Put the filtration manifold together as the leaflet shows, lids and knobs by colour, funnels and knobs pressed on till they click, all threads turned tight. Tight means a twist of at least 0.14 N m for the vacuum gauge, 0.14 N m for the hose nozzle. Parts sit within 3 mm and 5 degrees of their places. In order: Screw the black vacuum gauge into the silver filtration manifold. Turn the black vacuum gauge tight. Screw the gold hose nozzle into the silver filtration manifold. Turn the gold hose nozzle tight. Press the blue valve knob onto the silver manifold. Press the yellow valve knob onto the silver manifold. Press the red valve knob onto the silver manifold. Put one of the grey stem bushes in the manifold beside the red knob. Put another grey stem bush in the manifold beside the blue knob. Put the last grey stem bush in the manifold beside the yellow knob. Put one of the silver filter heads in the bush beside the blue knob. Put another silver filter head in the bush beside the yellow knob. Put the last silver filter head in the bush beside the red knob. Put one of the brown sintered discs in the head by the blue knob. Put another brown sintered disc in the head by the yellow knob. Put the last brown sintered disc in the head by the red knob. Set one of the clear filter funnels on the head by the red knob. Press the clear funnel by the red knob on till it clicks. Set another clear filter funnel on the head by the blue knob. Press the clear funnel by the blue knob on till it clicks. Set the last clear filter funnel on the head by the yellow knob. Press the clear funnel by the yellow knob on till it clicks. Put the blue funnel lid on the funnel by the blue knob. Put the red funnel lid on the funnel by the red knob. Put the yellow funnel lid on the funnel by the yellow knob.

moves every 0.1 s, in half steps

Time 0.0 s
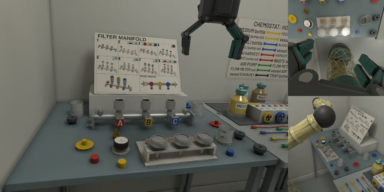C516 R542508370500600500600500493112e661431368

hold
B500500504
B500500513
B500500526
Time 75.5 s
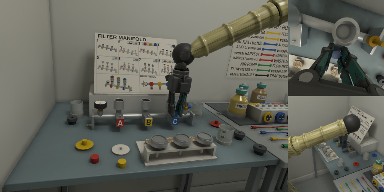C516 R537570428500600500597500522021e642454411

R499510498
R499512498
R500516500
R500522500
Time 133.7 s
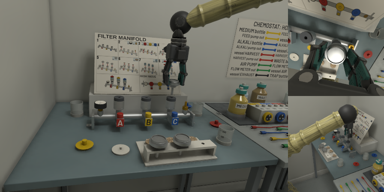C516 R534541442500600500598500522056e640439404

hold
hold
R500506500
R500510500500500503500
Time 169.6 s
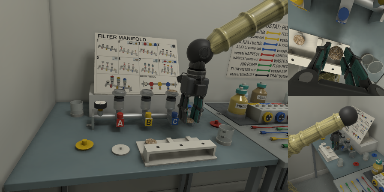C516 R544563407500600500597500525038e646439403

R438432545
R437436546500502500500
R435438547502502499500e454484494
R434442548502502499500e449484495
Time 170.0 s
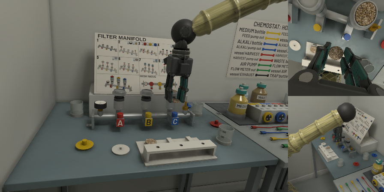C516 R531549417500600499597500524038e637436403

R432444550e448492499
R429452552501502502500e442500501
R426464555e437508502
R426486555e431518507
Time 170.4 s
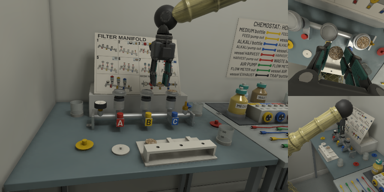C516 R515538429500600499597500523038e624436403

R432506550e432524508
R459528528
R486538508
R501526502
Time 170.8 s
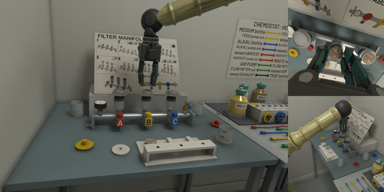C516 R505543436500600500597500523038e614441405

hold
hold
hold
R502500499
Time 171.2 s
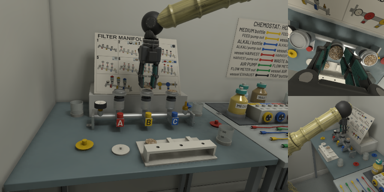C516 R505544436500600500597500523038e614442405

R503504497
R502508496
R500510497
R500510500
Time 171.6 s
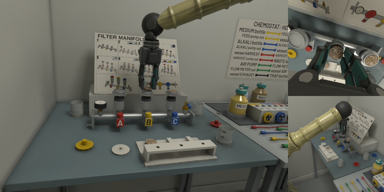C516 R506546435500600500597500523038e614442405

R500510500
R500510500
R499510498
R499506498
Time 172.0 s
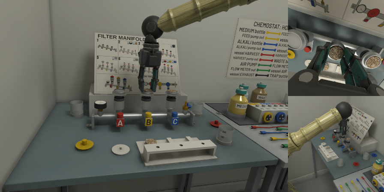C516 R506548435500600500597500523038e614443406

hold
R500500500
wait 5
R500500500500500500510
hold
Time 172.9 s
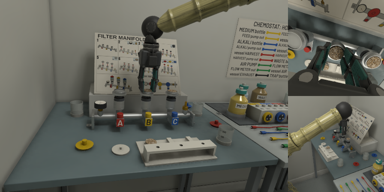C516 R506548435500600500597500523041e614444406

hold
hold
hold
hold
R499476496
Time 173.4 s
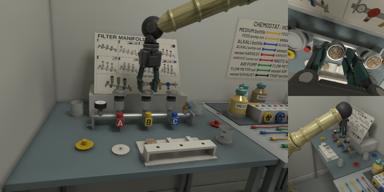C516 R506548435500600500597500523048e614444406

R502456486500500500506
R507454451
R512470413500498500500
R514488396e517460479
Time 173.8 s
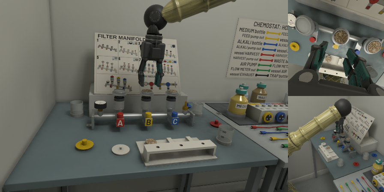C516 R508540423500600500597500523054e618437403

R516510395499498498500e508466481
R513544408499498498500
R511574424
R510590433499498498500
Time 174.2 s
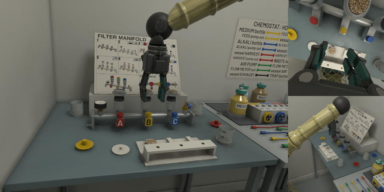C516 R511551404500600500597500524054e617434401

R510590436
R508592440498498501500e462522507
R507592451
R505578471
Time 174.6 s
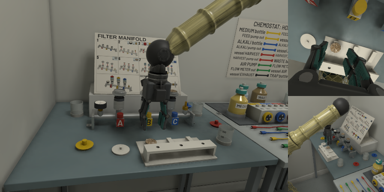C516 R512571392500600500597500525054e609438402

R503558487
R502530496
R499508498
hold
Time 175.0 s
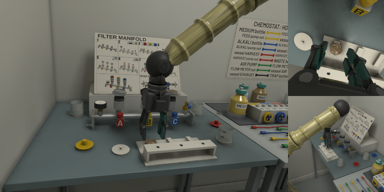C516 R512577391500600500597500525054e605442404

hold
R498514501
R498528501
R498530501
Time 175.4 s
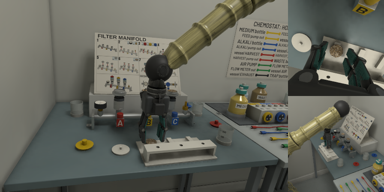C516 R512581391500600500597500525054e604444404

R500522500
R500510500
hold
R500500500
R500500500500498500481
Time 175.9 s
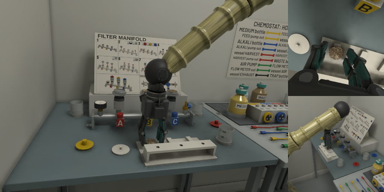C516 R512583392500600500597500526054e603446405

hold
hold
hold
hold
R500500500502500499496
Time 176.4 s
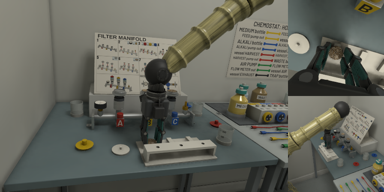C516 R512583392500600500596500526038e603446405

hold
hold
R499484498
R498464501500502500500e512478493
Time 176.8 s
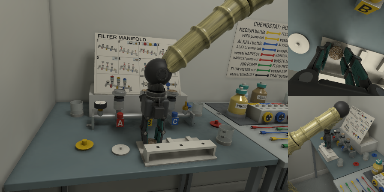C516 R512582392500600500596500526038e603445405

R492438509e521468488
R483418517e524468488
R467414532500502500500e518476491
R455416546e505484493
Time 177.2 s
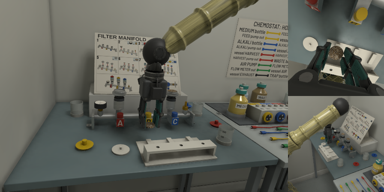C516 R508565396500600501597500525038e607439402

R449422554500502500500e495490494
R447424558500502500500e487492493
R444428558500502500500e479498493
R441432560e472502494
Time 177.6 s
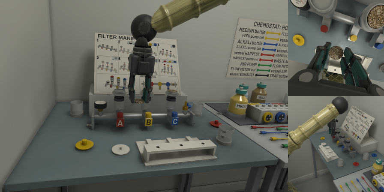C516 R497549408500600500597500524038e605437401

R437442566500502500500e462508494
R436452570
R433472570
R437496566503502500500
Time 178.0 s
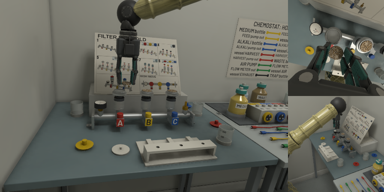C516 R483538423501600499597499523038e594442401

R460524543
R485540517
R500530503
R502510499
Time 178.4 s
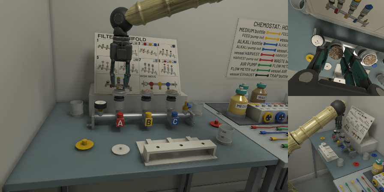C516 R477544429501600500598499522038e588448402

hold
R500500497
hold
hold
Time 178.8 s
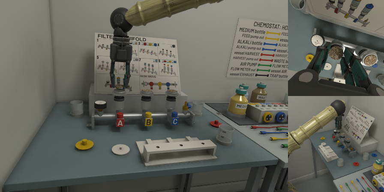C516 R477544429501600500598499522038e589448402

hold
hold
R502500499
hold
hold
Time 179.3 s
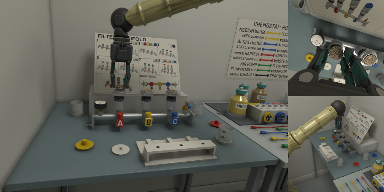C516 R478544429501600500598499522038e589447402

hold
R499502498
R499506498
R500510497
R500510497e499498498
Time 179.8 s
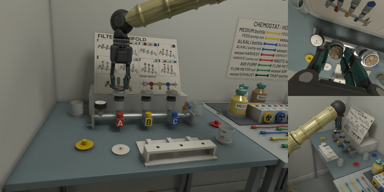C516 R478546429501600500598499522038e589448402

R499510498e496498498
R499508498
R500510500
hold
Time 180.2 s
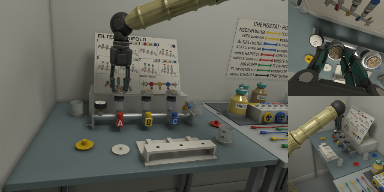C516 R478548429501600500598499522038e588448402

R500502500
hold
hold
R500500500500500500510
hold
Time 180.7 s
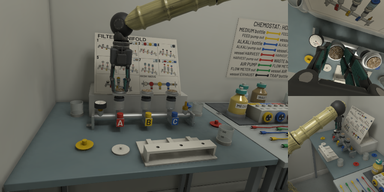C516 R478548429500600500598500522041e588448402

hold
hold
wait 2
R502490499
R502482499
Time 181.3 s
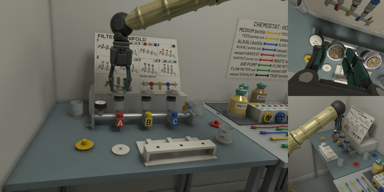C516 R478548429501600500598500522048e588448402

R500478500501500502500
R499480498
R499486498
hold
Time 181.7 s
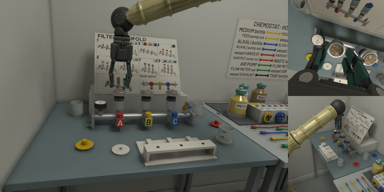C516 R478544429500600501598500522048e589446401

hold
R500500500
B500500501
B504500511
B510500528
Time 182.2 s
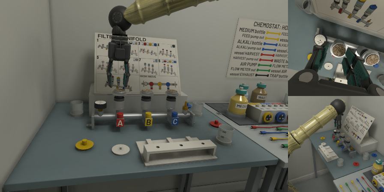C516 R473543427499600501597501524048e587446402

R493504498 B514501542
B516501546
B514500538
R503494500 B508500522
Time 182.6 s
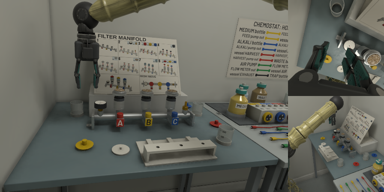C516 R447544416500600501593500536048e563446405

hold
R506496501
hold
hold
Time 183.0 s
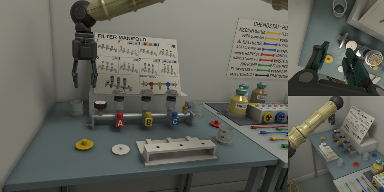C516 R447543415500600501593500536048e561446405

hold
hold
R498498501500504500500
R480492511500530500500
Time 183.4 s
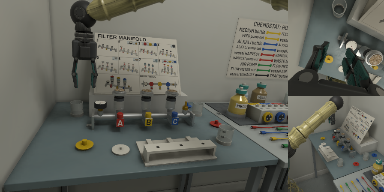C516 R446543416500600500595500532048e561446405

R462484523500558500526
R445474544500568500500
R436468564500570500500
R441466580500570500500e435528467
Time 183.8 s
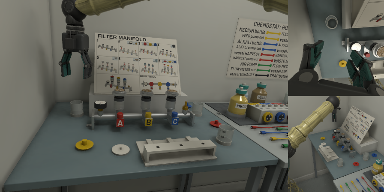C516 R434537427500600500598500481074e550449400

R451472589501570502500e436536472
R465494590501570502500e442552480
R477524580501570502500
R489568553501572502500
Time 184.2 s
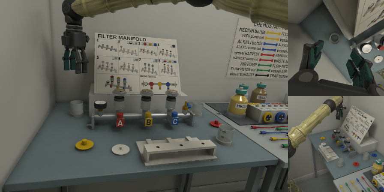C516 R427539445500600499575500434074e537460395

R495598519503566500500
R500610503503540500500
R502604499
R502586499e491536505
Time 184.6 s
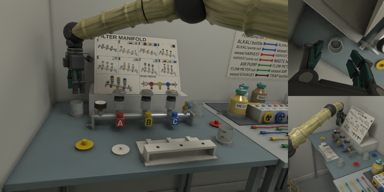C516 R427561446500600500556500417074e534472397

R500562500
R499528498
R502508499
hold
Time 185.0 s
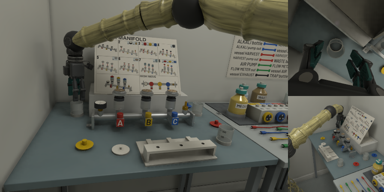C516 R427567446500600500556500417074e533476397

hold
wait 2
R499498498
hold
R497500500
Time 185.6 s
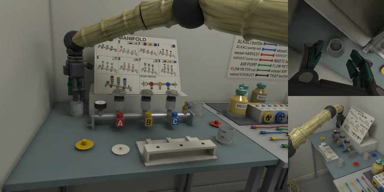C516 R427567446500600500556501417074e533476397

hold
R499500498
hold
R500508500
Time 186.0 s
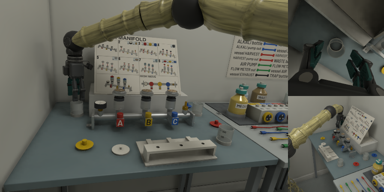C516 R427567446500600500556501417074e532476397

R501522502
R501536502
R500540500
R500536500
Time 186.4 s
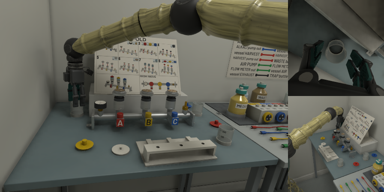C516 R427575446500600500556500417074e532480397

R500526500
R500514500
hold
hold
R500500500500500500471
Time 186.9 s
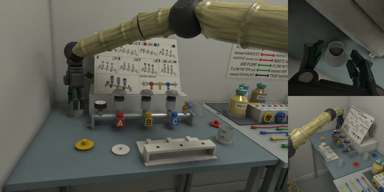C516 R427578446500600500556501417074e531483397

hold
hold
hold
hold
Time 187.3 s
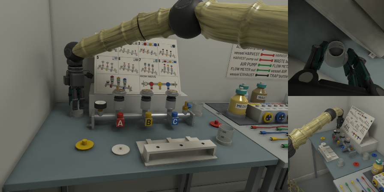C516 R427578446500600500556500417053e531483397

hold
hold
R502498499500500500490
hold
hold
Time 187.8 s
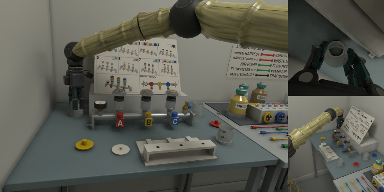C516 R427578446500600500556500417052e531483397

hold
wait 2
R499484498
R499462498
R500432500500492500500
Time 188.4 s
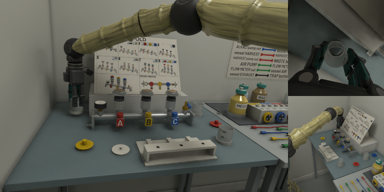C516 R427573446500600500557501418052e532480397

R502410499500482500500e510448497
R500396497499470498500e508446491
R499392493499462498500
R504402476500458500500
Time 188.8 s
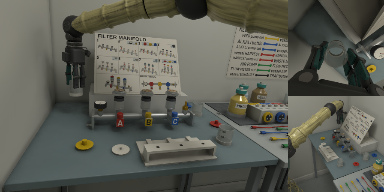C516 R427550445500600500575500434052e534469396

R514416453500458500500
R525436429499460498500
R538454416499460498500e556418506
R561468426499458498500e575420514
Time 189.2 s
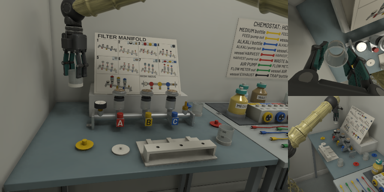C516 R434538430500600501592501461052e545452397

R584470448499458498500e593432526
R601472478497458500500e603448535
R605472500497458500500
R607474509497460497500
